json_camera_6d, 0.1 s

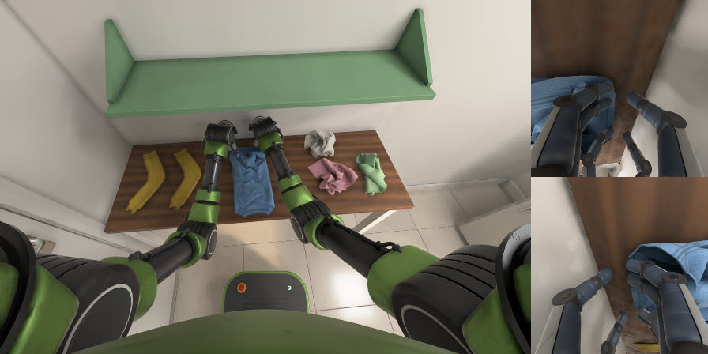R -41 -168 923, -16 29 94, 3 96 -29, 19, tips 0 -19 146, 12 18 147, -12 17 147. L -144 -150 911, 11 27 96, -13 -95 28, 19, tips 0 19 146, 12 -17 146, -12 -17 147. Base. Camera 1531, 0 -52 -85
{"right": {"position": [-0.041, -0.168, 0.923], "rotation": [0.987, 0.017, 0.158, 0.030, 0.957, -0.287], "gripper": 0.019, "thumb": [0.000, -0.019, 0.146], "index": [0.012, 0.018, 0.147], "middle": [-0.012, 0.017, 0.147]}, "left": {"position": [-0.144, -0.150, 0.911], "rotation": [-0.984, 0.160, 0.072, -0.134, -0.950, 0.284], "gripper": 0.019, "thumb": [0.000, 0.019, 0.146], "index": [0.012, -0.017, 0.146], "middle": [-0.012, -0.017, 0.147]}, "base": [0.000, 0.000, 0.000]}

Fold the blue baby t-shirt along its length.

{"right": {"position": [-0.035, -0.179, 0.917], "rotation": [0.987, 0.019, 0.162, 0.019, 0.973, -0.229], "gripper": 0.019, "thumb": [0.000, -0.018, 0.145], "index": [0.012, 0.018, 0.147], "middle": [-0.012, 0.017, 0.147]}, "left": {"position": [-0.152, -0.159, 0.905], "rotation": [-0.984, 0.156, 0.082, -0.134, -0.965, 0.226], "gripper": 0.019, "thumb": [0.000, 0.019, 0.146], "index": [0.012, -0.017, 0.146], "middle": [-0.012, -0.018, 0.147]}, "base": [0.000, 0.000, 0.000]}
